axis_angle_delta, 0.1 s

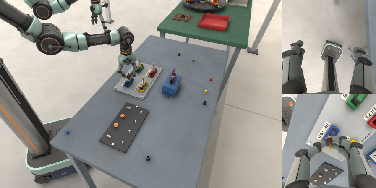R 570 -182 886, 1 1 -100, 99 -14 1, 15, tips 0 -17 145, 12 16 146, -12 15 146. L 509 259 994, 0 0 -100, 31 -95 0, 126, tips 0 75 145, 12 -74 147, -12 -74 147. Base. Camera 382 -944 1512, 23 67 -70, 94 -33 0

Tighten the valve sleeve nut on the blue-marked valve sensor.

right position: 0.0 0.0 0.0; rotation: 0.00 0.00 1.00 29.0; thumb: 0.0 0.1 0.0; index: 0.0 0.0 0.0; middle: 0.0 0.0 0.0
base: 0.0 0.0 0.0
